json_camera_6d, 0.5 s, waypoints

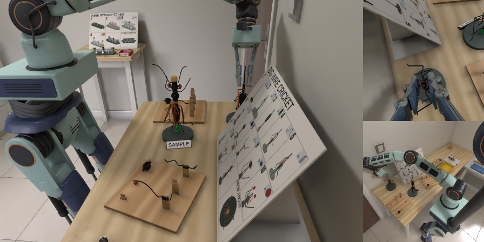R 220 -143 893, -3 100 5, -98 -4 17, 19. Base. Camera 489, -5 -87 -49
{"arm": {"position": [0.220, -0.143, 0.893], "rotation": [-0.177, 0.043, -0.983, -0.984, -0.041, 0.175], "gripper": 0.019}, "base": [0.000, 0.000, 0.000]}

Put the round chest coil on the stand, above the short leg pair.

{"arm": {"position": [0.220, -0.178, 0.890], "rotation": [-0.170, 0.045, -0.984, -0.985, -0.037, 0.168], "gripper": 0.019}, "base": [0.000, 0.000, 0.000]}
